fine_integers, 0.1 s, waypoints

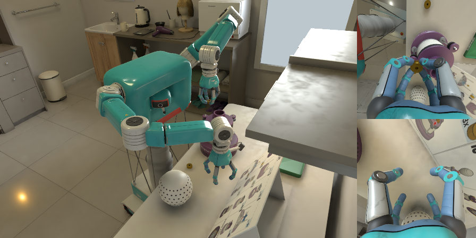R 560 -162 62, 0 0 -100, 29 -96 0, 74, tips 0 -43 123, 44 0 123, 0 44 123, -44 0 123. L 356 44 226, 0 -1 -100, 48 88 0, 19, tips 0 17 123, 16 0 123, 0 -16 123, -16 0 122. Base. Camera 945 -754 783, -59 59 -55, 74 67 -6
56028,-16194,6242,-31023,-4669,8,7351,0,-4339,12306,4356,0,12325,0,4352,12330,-4351,0,12337,35646,4370,22560,7695,30413,-97,1898,0,1669,12251,1625,0,12269,0,-1569,12271,-1628,0,12247,0,0,0

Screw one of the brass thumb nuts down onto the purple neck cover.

56009,-16090,6190,-31023,-4669,4,7365,0,-4357,12307,4406,0,12324,0,4331,12326,-4386,0,12340,35566,1905,22623,5556,30882,-95,458,0,374,11613,-202,0,11261,0,364,11213,39,0,11366,40,0,1
